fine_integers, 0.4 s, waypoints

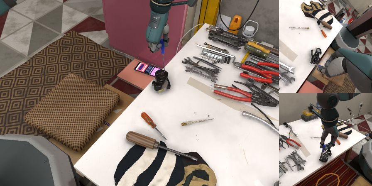R 679 -226 544, 48 0 -87, -87 8 -48, 0, tips 28 43 123, 18 60 107, 4 48 121. Camera 80 -556 1086, 53 37 -76, 58 -82 0
67869,-22611,54404,-18560,20001,-4750,0,2820,4255,12319,1823,5957,10731,411,4827,12051

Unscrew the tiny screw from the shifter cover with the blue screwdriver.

67686,-23139,54479,-20416,17586,-3158,0,2064,4488,12274,1792,5921,10690,440,4650,11964
